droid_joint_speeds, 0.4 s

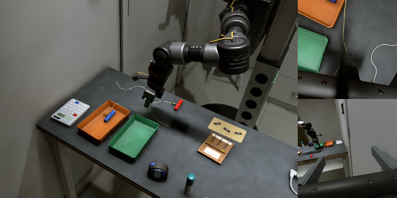R joints 49 39 -19 119 -57 13 -108, 504 -105 317, 19 98 -7, 98 -18 13, 110. L joints 64 114 -80 116 -61 0 -76, 243 648 62, 21 4 -98, 17 -98 0, 0. Torso joints 641. Camera -194 1435 909, 36 -65 -67, -85 -52 6

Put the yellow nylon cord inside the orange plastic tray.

[0.00, 0.01, 0.01, 0.01, 0.00, 0.00, 0.01, 0.00, 0.05, 0.09, 0.05, -0.02, 0.08, 0.05, -0.08, 1.00, -0.001]
